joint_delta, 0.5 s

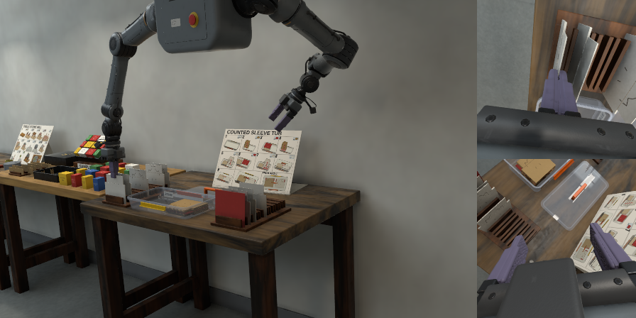R joints 55 15 -76 75 -70 8 -12, 389 71 1141, -39 56 -74, 53 79 32, 94. L joints -9 78 -89 67 5 11 9, -31 665 935, -6 -1 -100, 99 14 -6, 0. Torso joints 748. Base. Camera -1108 -1337 1398, 66 73 -19, 73 -68 -6

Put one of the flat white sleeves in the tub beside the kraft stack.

L488625501674514449499500 B500500500
